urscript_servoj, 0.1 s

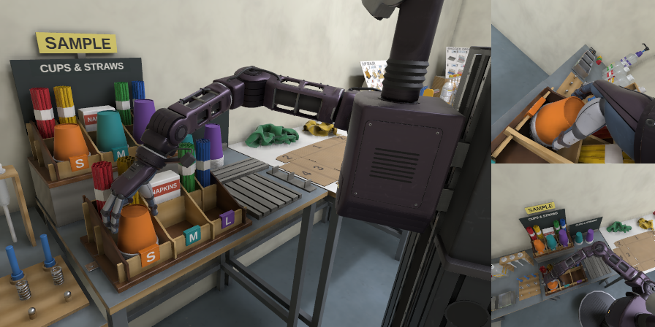R joints 99 5 -106 82 90 -40 17, 506 168 88, 1 0 -100, 45 89 0, 76, tips 12 -6 104, 20 83 106, 5 83 106, -8 34 52, -18 34 46. Torso joints 569. Base. Camera 127 613 452, 29 -87 -39, -94 -33 5
servoj([1.7230, 0.0875, -1.8512, 1.4382, 1.5628, -0.7032, 0.3053])
rq_move(14)
set_thumb([0.012, -0.006, 0.104])
set_index([0.020, 0.083, 0.106])
set_middle([0.005, 0.083, 0.106])
set_ring([-0.008, 0.034, 0.052])
set_little([-0.018, 0.034, 0.046])
set_torso([0.569])
set_base([0.000, 0.000, 0.0000])

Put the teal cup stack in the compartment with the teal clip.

rq_move(17)
set_thumb([0.012, -0.005, 0.105])
set_index([0.020, 0.084, 0.105])
set_middle([0.005, 0.084, 0.106])
set_ring([-0.008, 0.035, 0.053])
set_little([-0.017, 0.033, 0.049])
